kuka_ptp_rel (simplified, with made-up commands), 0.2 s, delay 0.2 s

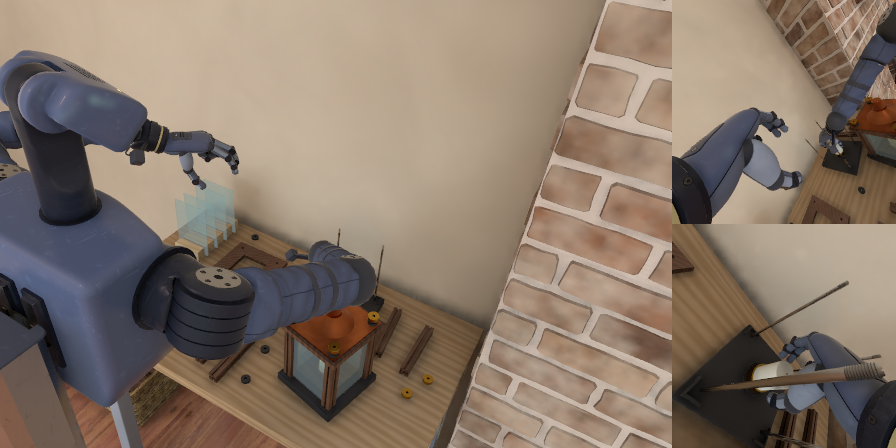R joints 67 15 -108 55 32 -42 66, 682 -136 939, 9 -23 -97, 98 17 5, 57, tips 15 10 124, 24 82 125, 6 83 125, -10 41 60, -22 40 56. L joints 73 68 -71 133 60 -37 31, 481 115 1304, 33 -33 -88, -62 63 -47, 66, tips 15 -6 124, 24 -87 125, 6 -87 125, -10 -41 66, -22 -39 60. Torso joints 926. Base. Camera -320 -606 1994, 71 36 -61, 50 -86 7

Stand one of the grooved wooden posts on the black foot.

R: PTP_REL {A1 0.72, A2 0.87, A3 0.19, A4 1.77, A5 -0.16, A6 -0.78, A7 -0.08}
R: GRIP(58.2)
R: SET_ring({ring_x 0.1, ring_y -0.2, ring_z 1.0})
R: SET_little({little_x 0.9, little_y -0.1, little_z 1.4})
L: PTP_REL {A1 0.00, A2 -0.01, A3 0.01, A4 0.03, A5 -0.04, A6 -0.03, A7 0.05}
L: GRIP(65.7)
